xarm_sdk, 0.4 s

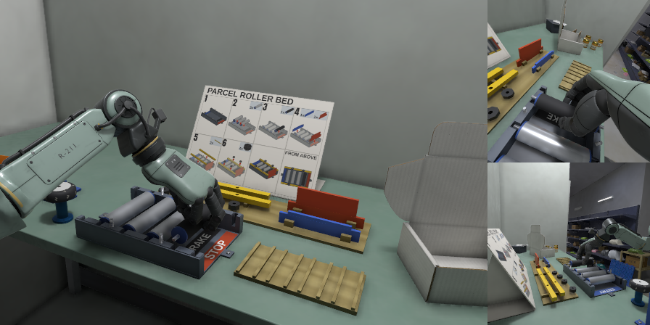R 589 -108 891, 30 6 -95, 11 -99 -3, 29, tips 20 32 148, 30 80 150, 8 80 150, -13 52 68. Camera 15 -529 1283, 81 46 -35, 51 -86 6
arm.set_servo_cartesian([589.2, -107.5, 891.2, -178.3, -18.0, 5.8])
arm.set_gripper_position(216)
arm.move_thumb(19.8, 32.1, 148.3)
arm.move_index(30.2, 80.5, 149.6)
arm.move_middle(8.3, 80.4, 149.6)
arm.move_ring(-13.4, 52.0, 67.8)

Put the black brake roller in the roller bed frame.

arm.set_servo_cartesian([589.2, -106.6, 888.5, -178.1, -18.0, 5.9])
arm.set_gripper_position(104)
arm.move_thumb(22.7, 61.1, 139.3)
arm.move_index(29.2, 66.5, 145.7)
arm.move_middle(7.2, 66.4, 144.6)
arm.move_ring(-13.4, 52.1, 67.8)
